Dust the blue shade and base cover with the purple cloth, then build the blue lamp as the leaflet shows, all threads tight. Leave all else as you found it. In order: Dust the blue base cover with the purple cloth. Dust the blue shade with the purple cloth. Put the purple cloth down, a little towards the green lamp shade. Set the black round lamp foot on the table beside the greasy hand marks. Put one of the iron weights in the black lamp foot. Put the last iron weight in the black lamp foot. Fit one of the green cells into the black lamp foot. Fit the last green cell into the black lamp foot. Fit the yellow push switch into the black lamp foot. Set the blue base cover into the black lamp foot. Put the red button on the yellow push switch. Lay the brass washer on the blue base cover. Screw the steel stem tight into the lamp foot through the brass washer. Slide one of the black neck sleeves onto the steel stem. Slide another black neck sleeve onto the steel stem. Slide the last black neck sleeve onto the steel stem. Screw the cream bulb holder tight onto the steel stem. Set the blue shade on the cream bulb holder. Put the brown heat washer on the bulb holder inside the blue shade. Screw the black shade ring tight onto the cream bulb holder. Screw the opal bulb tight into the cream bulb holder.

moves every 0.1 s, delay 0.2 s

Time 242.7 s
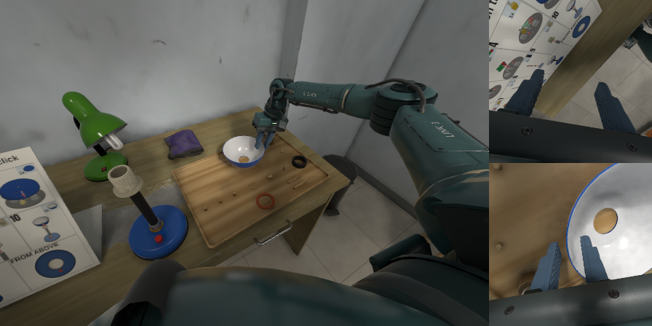C545 R514616387477597491410475465025e572546334 L383555282500600500580500440064e367528213 E478545

hold
R500500500500500500495
hold
R500500500500500500497
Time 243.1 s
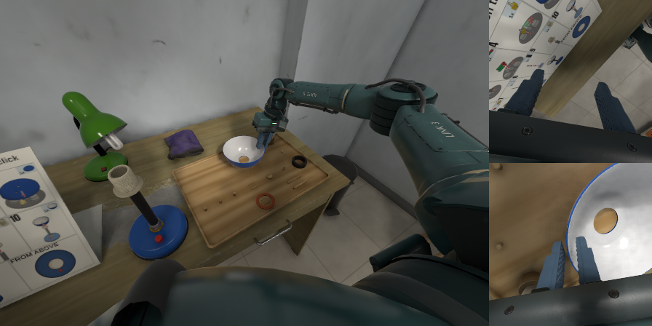C545 R514616387477597491410475465016e572546334 L383555282500600500580500440064e367528213 E478545

hold
R500500500500500500497
hold
hold
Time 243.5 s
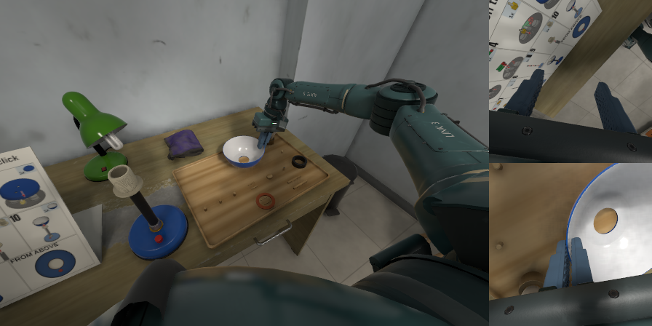C545 R514616387477597491410475465005e572546334 L383555282500600500580500440064e367528213 E478545

hold
hold
R499485500500500500505
R497470497
R488462484e508479498 Le500500500
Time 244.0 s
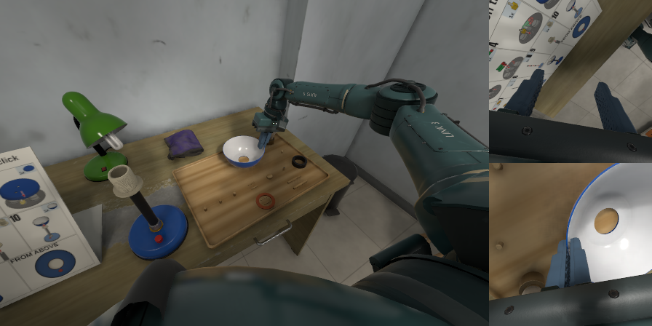C545 R515616387477597491410475465002e572546334 L383555282500600500580500440064e367528213 E478545

R477462471
R471461465
R471462464
R471461464
